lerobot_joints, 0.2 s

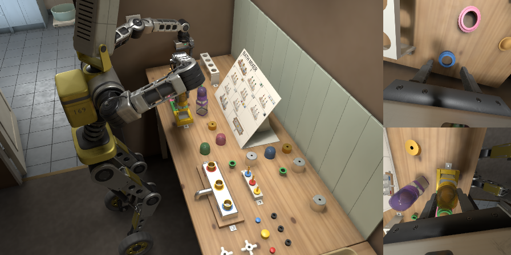R joints 114 15 -114 103 -70 69 160, 386 -17 146, 0 0 -100, -98 -18 0, 46. L joints 93 35 -123 35 117 -75 81, 582 418 68, 0 0 -100, -100 8 0, 66. Torso joints 408. Base. Camera -34 -1116 1076, 28 66 -69, 91 -41 -3
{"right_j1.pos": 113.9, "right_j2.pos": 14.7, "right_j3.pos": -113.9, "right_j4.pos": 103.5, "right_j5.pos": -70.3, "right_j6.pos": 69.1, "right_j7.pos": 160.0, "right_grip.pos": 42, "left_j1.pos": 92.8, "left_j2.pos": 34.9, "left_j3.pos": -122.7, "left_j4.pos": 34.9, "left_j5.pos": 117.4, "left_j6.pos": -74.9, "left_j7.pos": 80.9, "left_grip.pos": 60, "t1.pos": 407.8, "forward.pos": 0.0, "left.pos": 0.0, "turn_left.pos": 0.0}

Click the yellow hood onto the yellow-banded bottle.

{"right_j1.pos": 113.7, "right_j2.pos": 14.6, "right_j3.pos": -114.1, "right_j4.pos": 103.5, "right_j5.pos": -70.5, "right_j6.pos": 68.8, "right_j7.pos": 160.1, "right_grip.pos": 32, "left_j1.pos": 89.6, "left_j2.pos": 33.6, "left_j3.pos": -121.6, "left_j4.pos": 31.9, "left_j5.pos": 117.5, "left_j6.pos": -73.6, "left_j7.pos": 79.5, "left_grip.pos": 60, "t1.pos": 407.7, "forward.pos": 0.0, "left.pos": 0.0, "turn_left.pos": 0.0}
